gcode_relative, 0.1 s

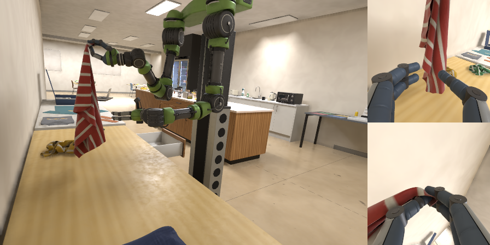R 608 -101 1444, 72 -51 47, -59 -10 80, 0, tips 0 -3 144, 12 1 146, -12 2 146. L 516 34 1115, 72 -69 -10, -70 -72 0, 33, tips 0 26 145, 12 -24 146, -12 -25 146. Base. Camera 784 1033 1309, -54 -81 -21, -84 54 7

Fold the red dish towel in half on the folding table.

T1 G91 G1 X0.0 Y0.0 Z0.0 A0.0 B0.0 C0.0 S0.1
T2 G91 G1 X6.2 Y2.3 Z0.3 A-0.2 B-0.1 C-2.2 S32.9
